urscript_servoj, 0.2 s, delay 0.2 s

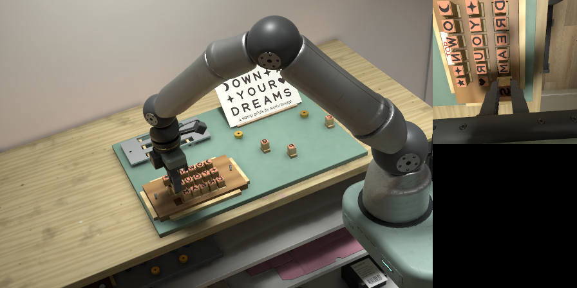R joints 17 36 -26 101 20 48 -55, 460 -313 94, 0 0 -100, -4 100 0, 17. Torso joints 514. Base. Camera 726 836 1107, -25 -75 -61, -91 40 -12
servoj([0.3004, 0.6262, -0.4547, 1.7607, 0.3539, 0.8414, -0.9577])
rq_move(217)
set_torso([0.514])
set_base([0.000, 0.000, 0.0000])

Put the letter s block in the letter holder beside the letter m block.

servoj([0.2923, 0.6300, -0.4616, 1.7591, 0.3571, 0.8348, -0.9309])
rq_move(255)
